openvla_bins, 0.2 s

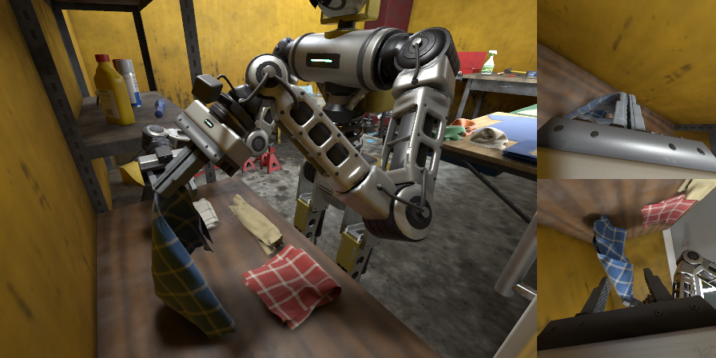R -196 30 548, 49 64 -59, 86 -25 44, 59. L -147 10 363, -69 72 -3, -65 -60 46, 3. Base. Camera 1269, -2 -89 -46

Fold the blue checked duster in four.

128 128 128 128 128 128 136 128 128 128 128 128 128 2 128 128 128
